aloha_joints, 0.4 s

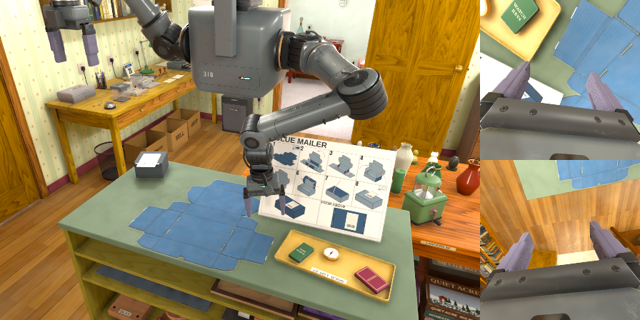R joints 155 26 -138 93 -81 55 137, 471 -253 579, 0 0 -100, 0 100 0, 94. L joints 87 38 -121 125 -71 -18 14, 302 214 117, -5 12 -99, 31 -94 -13, 94. Torso joints 755. Base. Camera 1139 438 763, -82 -31 -47, -35 94 1
[1.515, 0.666, -2.109, 2.181, -1.244, -0.319, 0.236, 1.00, 2.712, 0.448, -2.410, 1.629, -1.408, 0.953, 2.386, 1.00, 0.755, 0.000, 0.000, 0.000]

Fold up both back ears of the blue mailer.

[1.390, 0.731, -2.050, 2.320, -1.212, -0.498, -0.015, 1.00, 2.712, 0.447, -2.410, 1.627, -1.409, 0.955, 2.384, 1.00, 0.754, 0.000, 0.000, 0.000]
